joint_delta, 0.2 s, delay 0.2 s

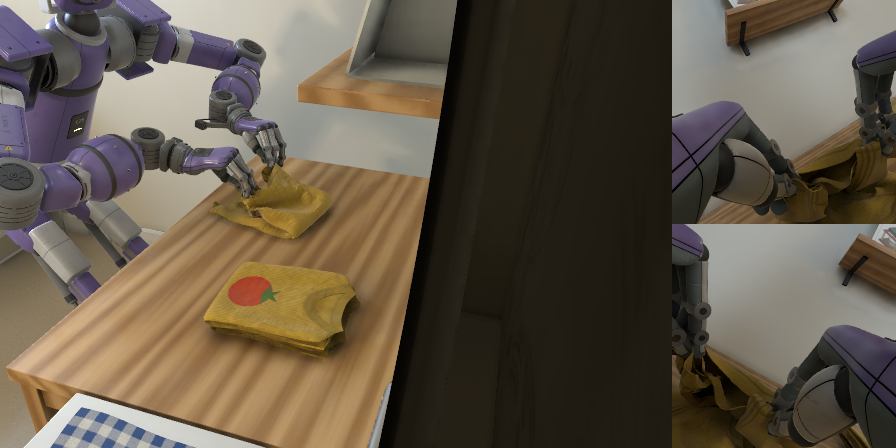R joints 89 44 -86 131 -18 -71 92, 526 -28 81, 60 24 -76, 76 11 64, 0, tips 15 38 125, 22 50 126, 5 49 126, -13 47 121. L joints 94 60 -91 134 -19 -54 98, 518 83 90, 57 -32 -75, -74 19 -64, 0, tips 17 -50 123, 23 -57 127, 5 -38 119, -13 -47 122. Torso joints 325. Base. Camera 1091 -941 592, -32 81 -49, 92 39 3

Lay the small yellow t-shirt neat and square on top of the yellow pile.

R446499480494372500534500t505539479i496476487m501486492r500500500 L429505491499354489555500t504468481i496528487m500499501r500499500 B500500500
